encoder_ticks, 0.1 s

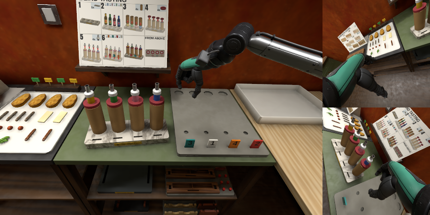R joints 94 77 -79 112 81 -60 15, 519 -292 254, 7 -2 -100, 93 36 6, 32, tips 16 13 124, 16 76 125, 6 44 73, -10 40 65, -21 39 59. L joints 79 99 -66 126 78 -62 32, 431 369 242, 0 0 -100, -100 0 0, 96, tips 15 12 123, 21 -106 124, 4 -106 125, -13 -107 122, -28 -104 102. Torso joints 272. Base. Head -22 33. Camera 125 -33 538, 72 -31 -62, -37 -93 4
3112,2928,1147,3321,2964,1367,2220,32,16,13,124,16,76,125,6,44,73,-10,40,65,-21,39,59,2944,3170,1296,3484,2931,1341,2416,96,15,12,123,21,-106,124,4,-106,125,-13,-107,122,-28,-104,102,272,0,0,2048,1803,2426

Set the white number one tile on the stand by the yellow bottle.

3089,2958,1150,3311,3048,1402,2047,33,15,14,125,15,79,125,6,44,74,-11,40,66,-21,40,60,2943,3170,1296,3484,2930,1341,2416,96,15,12,123,21,-106,124,4,-106,125,-13,-107,122,-28,-104,102,272,0,0,2048,1804,2425
